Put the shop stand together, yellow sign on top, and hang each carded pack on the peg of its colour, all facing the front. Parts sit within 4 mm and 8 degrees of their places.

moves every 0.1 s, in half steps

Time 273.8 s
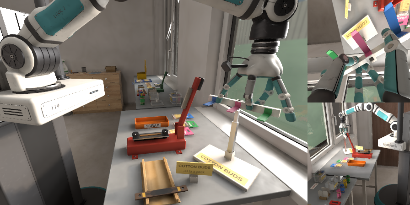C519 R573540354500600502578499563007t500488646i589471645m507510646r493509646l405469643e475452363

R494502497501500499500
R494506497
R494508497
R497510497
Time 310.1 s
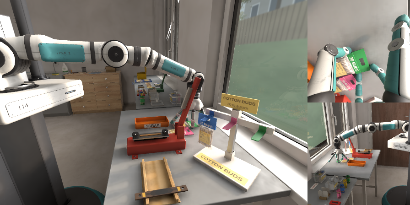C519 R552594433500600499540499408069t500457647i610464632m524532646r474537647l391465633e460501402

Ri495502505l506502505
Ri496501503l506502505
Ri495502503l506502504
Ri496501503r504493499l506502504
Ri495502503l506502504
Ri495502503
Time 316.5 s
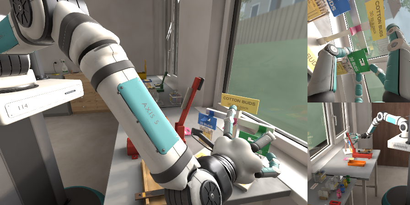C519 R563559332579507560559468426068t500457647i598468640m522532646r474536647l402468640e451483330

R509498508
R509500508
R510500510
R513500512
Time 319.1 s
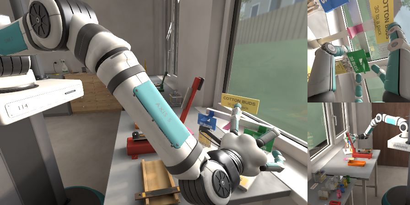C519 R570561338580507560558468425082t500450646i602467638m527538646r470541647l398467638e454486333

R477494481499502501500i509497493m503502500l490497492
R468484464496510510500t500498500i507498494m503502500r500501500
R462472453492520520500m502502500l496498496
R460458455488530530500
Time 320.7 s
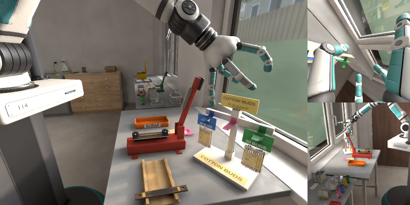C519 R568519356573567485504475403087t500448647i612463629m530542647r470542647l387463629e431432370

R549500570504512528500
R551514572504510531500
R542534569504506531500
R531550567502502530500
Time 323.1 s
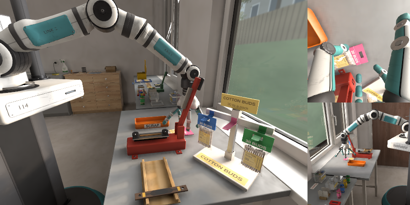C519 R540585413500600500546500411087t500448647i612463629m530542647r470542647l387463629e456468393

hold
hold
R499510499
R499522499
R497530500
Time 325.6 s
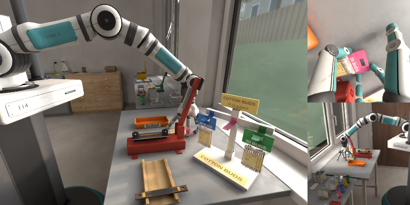C519 R540594414500600499546500411068t500459646i598468641m523531646r473538647l396466636e458475393

R504466498503500497500
R523444496501500493500m498499499r504492498l505502504
R539430493501498487500
R553418490502496483500
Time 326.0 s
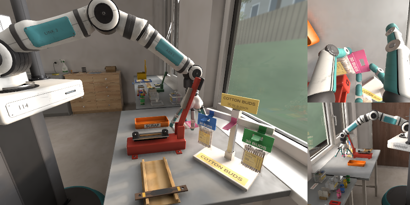C519 R547582413506600501547498412067t500458647i598468641m522531646r473537647l401468640e457470392

R560414488501496482500
R565412486499496480500m498500500
R562412484499496480500l500500499
R559408481499496477500
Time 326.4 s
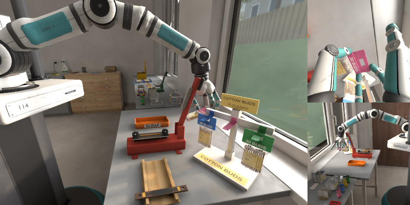C519 R561563410520598501548491413068t500458647i598468641m522531646r473537647l402469641e455466390

R553406478498496476500l501500500
R550404476496498477500
R544406473496498477500
R540404466495498476500
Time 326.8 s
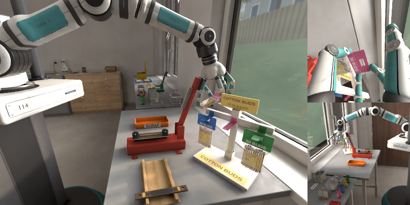C519 R573543405537593499548480414068t500458647i598468641m522531646r473537647l402468640e453460387

R534402463495498476500
R525402458493498475500
R515404454493500472500
R502406445492500471500
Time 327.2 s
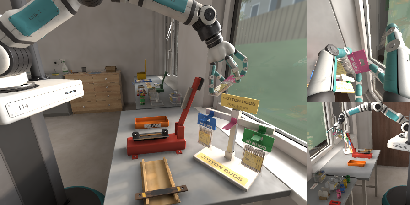C519 R579522395554584495543467416068t500458647i598468641m522531646r473537647l402468640e447449384

R488410437490498469500
R469424430490496466500
R451440424490494466500
R436466422493492466500
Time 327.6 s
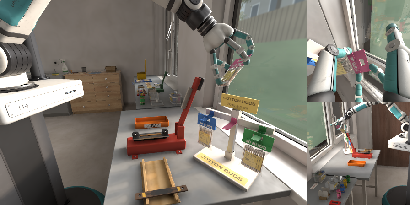C519 R572507380574567492536452420068t500458647i598468641m522531646r473537647l402468640e432433378

R429490420496490469500
R428516422502486474500
R431534422508482477500m499501500r504493499
R435552423513480477500
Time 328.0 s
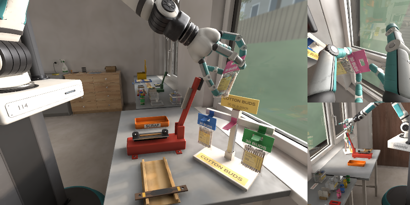C519 R557512363586552503535447423068t500458647i598468641m522532646r473537647l402468640e419424370

R440564430519478480500
R448576435525474482500
R457582441529470483500
R471590449529470483500
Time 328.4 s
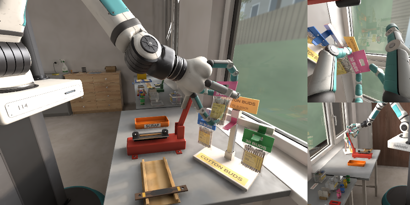C519 R548528350588537529544457421068t500458647i598468641m522532646r473537647l402468640e425429357

R484592458531470482500
R492594468529472483500
R495596473526474484500
R495592482522476482500
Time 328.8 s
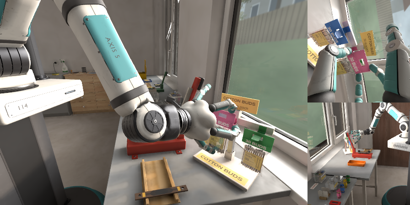C519 R546549344583518552555467424068t500458647i598468641m522532646r473537647l402468640e441450340

R494586492521478484500
R499564501515484490500
R510532510
R515506514503498497500
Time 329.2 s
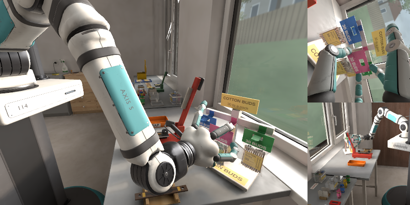C519 R547560345579508561560469426068t500458647i598468641m522532646r473537647l402468640e448469333

hold
hold
hold
hold
R501498501499502499500
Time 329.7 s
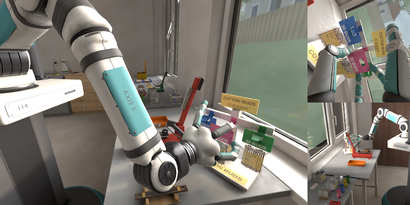C519 R548560346579507561560470426068t500458647i598468641m522532646r473537647l402468640e449470334

R503496503
R503496503497502500500m501500500r504492498
R503496503497504500500
R506496505499502499500
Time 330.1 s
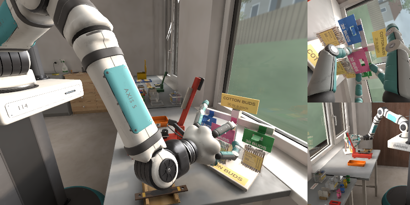C519 R549560346580508560559468426068t500458647i598468641m523532646r473537647l402468640e449470335

R509496508m499498500
R512498508
R510498510
R509500508m501500500
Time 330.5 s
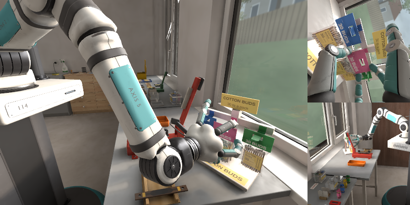C519 R552560348580508560559468426068t500458647i598468641m522531646r473537647l402468640e450470336

R509502508
R510502510
R510502510m499499500r504493498
R506500505
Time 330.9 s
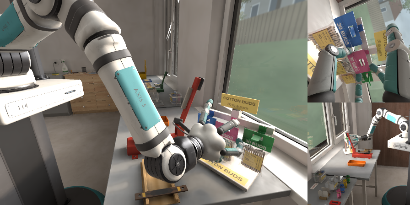C519 R554561350580508560559468426068t500458647i598468641m523531646r473537647l403468641e452472337

hold
Rm500501500
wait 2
R497498500m499499500
Rt500504499r503494499
R497500500t500501500m499500500r501498500
Rt500499500m500501500r500501500
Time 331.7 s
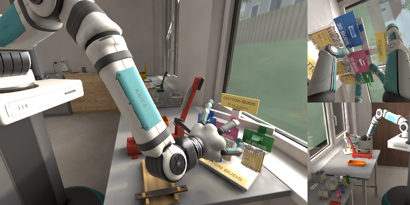C519 R554561351580508560559468426068t500458647i598468641m523531646r473537647l403468641e452472338

Rm501501500
Rt500499500m501502500r499501500
Rt500499500m502502500
Rt500497500m502503500r498502500
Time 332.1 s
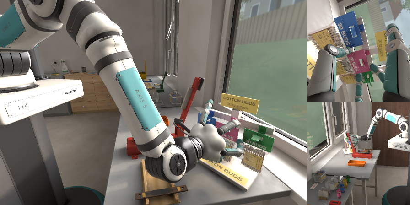C519 R554561351580508560559468426072t500456647i598468641m524533646r472539647l403469641e452472338

Rt500494500i505498497m505507500r496504500l495498497
Ri510497493r497504499l490497494
Ri510497493r499502499l489496492
Ri505499496m502503500r501499499l491497493
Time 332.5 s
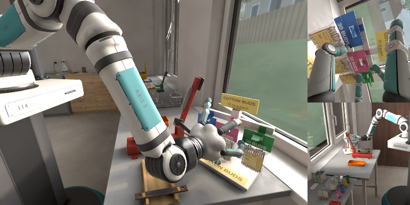C519 R554561351580508560559468426084t500451647i606465636m529539646r469542647l393465635e452472338

Ri504499497
Ri505498495
R496498499l497499497
R493498496i504499496
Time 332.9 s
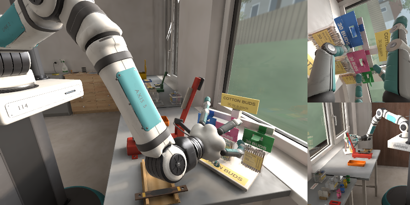C519 R554561351580508560559468426084t500450647i609464633m529540646r470541646l389464631e452472338

R490498493t500502499m499499500l498499498
R488498492t500505499m497497500r502497500
R488498492t500508500m495494500r504494500
R494496495501500499500t500510500i503499497m494492500r506491500
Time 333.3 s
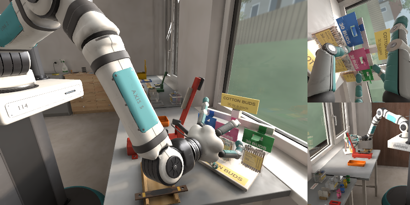C519 R552561349580508559558468426077t500455646i610465632m527538646r472539646l388463630e451472336

R497492497503500497500t500511500m493491500r507491500
R499488499503498497500t500505500m494491500r507491500
R499486499504498496500t500504500m497496500r503496500
R499484499504498496500t500503500m498497500r502496500
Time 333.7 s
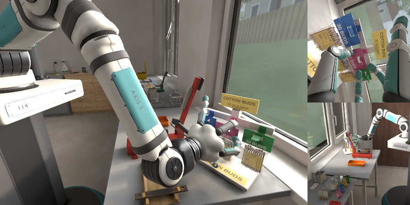C519 R552559349580505560558468425055t500464646i610465632m520528646r479529646l387463629e451472336

R497486497504498496500t500506499m498497499r502497499l501500500
R497486497504498496500t500500501m500499500r500500501l500501500
R499488499504498496500t500501500m499499500r501499500
R501490501503500497500t500499501m500500501l497499498
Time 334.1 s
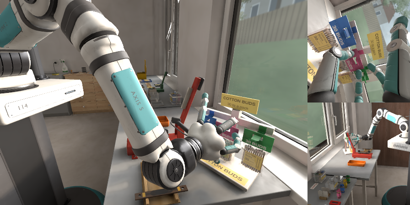C519 R552557348579500562559469425050t500467647i610465632m519527646r480528647l390465632e451472336

R506494505l498499498
R509494508l497499497
R509494508
R507496507
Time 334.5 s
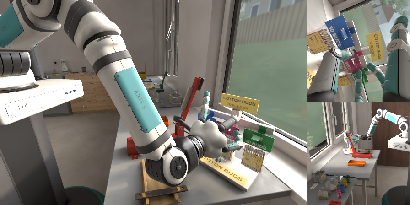C519 R554556350579500561558469425050t500467647i610465632m519527647r481527646l387464629e452473337

R507496507
R507496507
R507494507
hold
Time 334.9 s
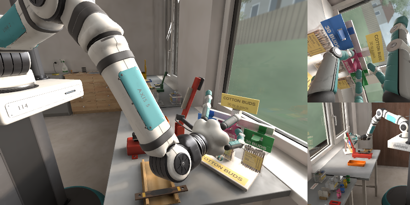C519 R556555351579500561558469425050t500467647i610465632m519527647r481527646l387464629e452473338

hold
hold
hold
hold
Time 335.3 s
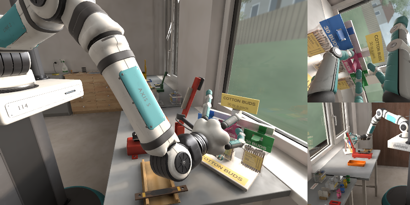C519 R556555352579500561558469425050t500467647i610465632m519527647r481527646l387464629e452473338

hold
hold
hold
hold
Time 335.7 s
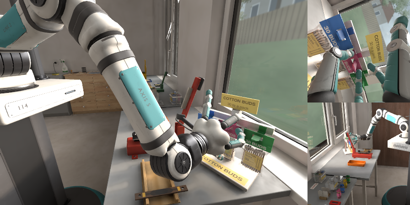C519 R556555352579500561558469425050t500467647i610465632m519527647r481527646l387464629e452473338

hold
R488498492
R477498484499500501500t500499499m501501499r499501500
R461494472495502506500t500495499m503504499r497504500
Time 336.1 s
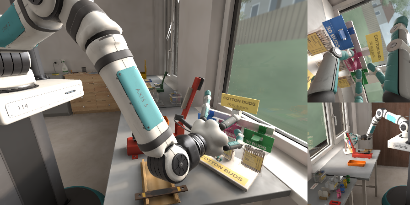C519 R554555350579501561558469425050t500467647i610465632m519527647r481527646l387464629e451472337

R449488464493504510500t500492500m505507500r495507500
R432482467492500512500t500491500m505507500r495507500
R424478476493498510500
R430472492495496506500
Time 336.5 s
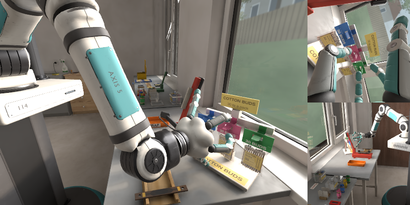C519 R541552343579510560560469426068t500458646i610465632m524534646r475534646l387464629e444460333

R444470508496496504500
R461476510495498506500
R476484508495500509500i504499496
R489492503495500506500
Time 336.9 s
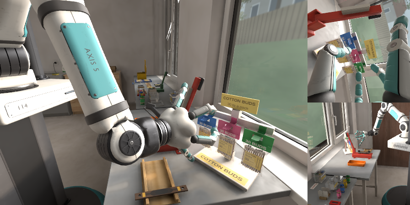C519 R532548345578516560562469428070t500457646i610465632m525534646r475535646l387464629e438451335

R496496502i503499497
hold
hold
R505502513501500499500t500503500m498498500r502498500
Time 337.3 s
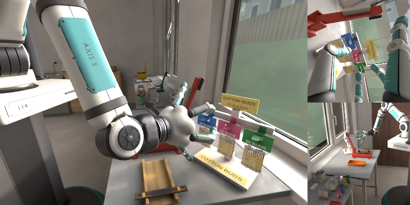C519 R532548345578517560562469428069t500457646i610465632m525534646r475535646l387464629e437450335

R511510529503500497500t500506500m496495500r504495500
R522518550t500509500m497496500
R526524563504502496500t500504500m498496500
R525528567512500487500t500504500m498496500r503496500
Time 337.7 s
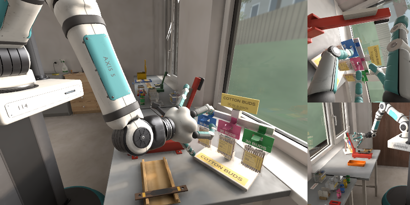C519 R537552357579513560561469427057t500464646i610465632m522530646r479530646l387464629e443454339

R520530560516498480500t500501500m499499500r500499500
R520520543514498483500t500507498i502499498m496495498r503495498l502500502
R516504526t500501500i503499497m499500500r500499500l500499500
R509496511503500497500t500503499i502499498m498498499r502498499l501500501
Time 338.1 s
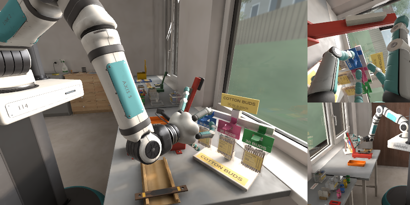C519 R541555365579500562559469425049t500468646i610464632m519527646r480527646l387463629e450464343

Rt500510496i499500500m494492497r506492497l502501502
Rt500499501i502499497m501501501r499501501l500501500
R499498499t500504499i502499498m498497499r502497499l501500501
Rt500493503i502499498m503504502r497504502l498499498
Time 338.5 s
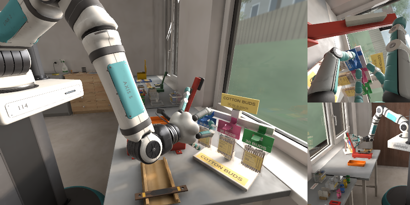C519 R542556365579500562559469425042t500472645i608465633m517524645r482524645l388464630e451464343

R501498501i502499498
R506498505i504499496l499500499
R507498507i504499496m501501501
R507498507
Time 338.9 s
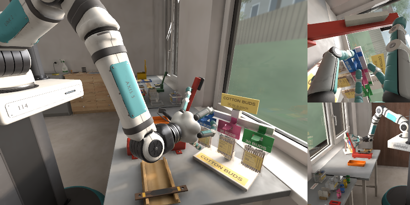C519 R543556366578500562559469425050t500467647i608465633m519527647r480527646l387463629e451465344

R506496505
R504496504i506498494
R501498501
hold
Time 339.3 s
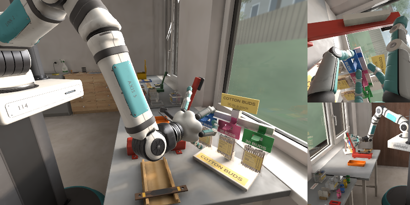C519 R544556367579500562559469425050t500467647i610464632m519527647r480527646l387463629e452465344

Ri504499496
hold
hold
hold
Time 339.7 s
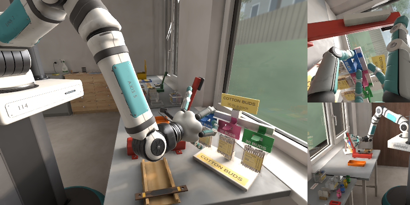C519 R544556367579500562559469425050t500467647i610464632m519527647r480527646l387463629e452465344

hold
hold
hold
hold
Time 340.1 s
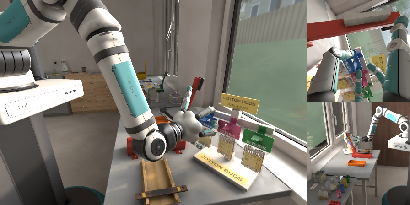C519 R544556367579500562559469425050t500467647i610464632m519527647r480527646l387463629e452465344

hold
hold
R488498492
R475498482499500501500t500498500m501501500r499502500
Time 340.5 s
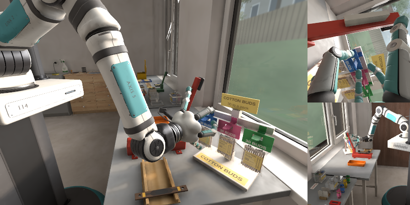C519 R543556366578500562559469425050t500467647i610464632m519527647r480527646l387463629e451465344

R461492472490502510500t500495500m503504500r497504500
R453486462485502519500t500492500m505507500r495507500
R450478448482502522500t500492500m505507500r495507500
R455476436484502520500
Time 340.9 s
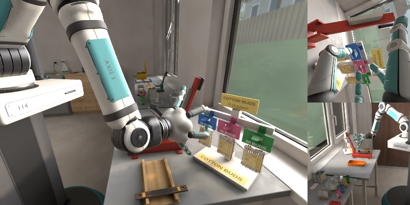C519 R533553357579517559562469427067t500458647i610464632m524533647r476533646l387463629e444454341

R475472436493500510500
R495474441501496499500
R503480456503496494500
R499486472
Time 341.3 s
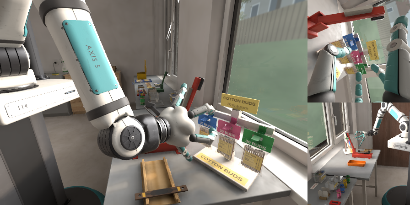C519 R532549346577518561563469429070t500457647i610464632m525535647r474535646l387463629e438450335

R498490487501498499500
R498494496
hold
hold
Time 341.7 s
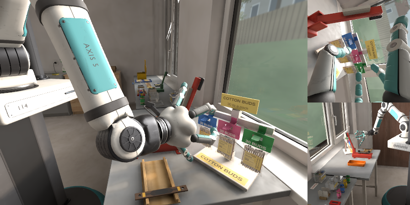C519 R532548345577517561564469429070t500457647i610464632m525535647r474535646l387463629e438451334

R508500494501500499500t500504500i503499497m498497500r502498500
R522504488503500497500t500505500m497496500r504495500
R539508479504502496500t500505500m497496500r506492500
R551512471504502493500t500505500m497496500r503496500
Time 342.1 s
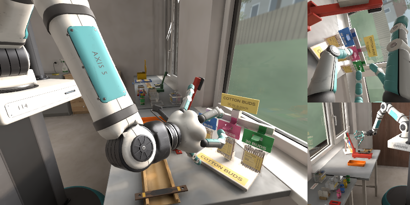C519 R538549341578514561562469428059t500462647i610464632m522531647r479530646l387463629e440455333

R562514462505502491500t500505500m497496500r503496500
R571516457507502490500t500504499m498497499r501498499l501500501
R575518461507502490500t500512495i501500499m493491496r507491496l504501503
R577520473508502491500t500501500i503499497m500499500r500500501l501500500
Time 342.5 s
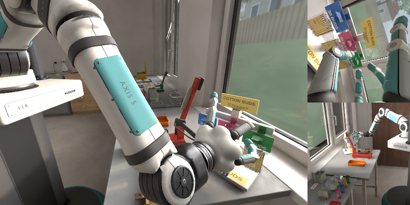C519 R554553333579506562560469426043t500471644i609465632m518525645r483524645l389464631e447470329

R570516489508502491500t500506498i501499499m497495498r503496499l502501502
R558512502505500491500t500495503i504499497m502502502r498503502l497499498
R540504510i504499496
R524498512501502499500i503499497
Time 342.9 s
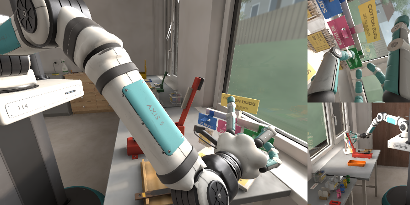C519 R566555334578500562559469426048t500468647i611464631m519526646r481526646l387463629e452485330

R509496508
R500498503i503499497
hold
hold
R503496503
